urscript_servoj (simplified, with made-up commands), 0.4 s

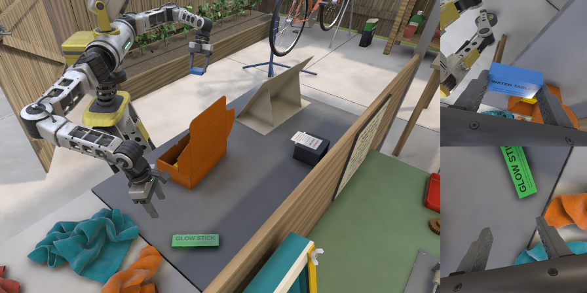R joints 105 104 -111 87 90 -70 -11, 319 -618 943, 24 -2 -97, -10 -99 0, 61. L joints 90 59 -88 110 115 -77 119, 383 162 1025, -16 -44 -88, 94 -34 0, 64. Torso joints 448. Base. Camera 521 -1191 1659, -1 77 -64, 100 2 0
right: servoj([1.8368, 1.8148, -1.9447, 1.5197, 1.5624, -1.2132, -0.1876])
right: rq_move(113)
left: servoj([1.5636, 1.0292, -1.5400, 1.9238, 2.0026, -1.3432, 2.0709])
left: rq_move(106)
set_torso([0.448])
set_base([0.000, 0.000, 0.0000])

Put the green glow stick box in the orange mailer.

right: servoj([1.6964, 1.4155, -2.1042, 1.0023, 1.9435, -1.0320, -0.5360])
right: rq_move(116)
left: rq_move(112)
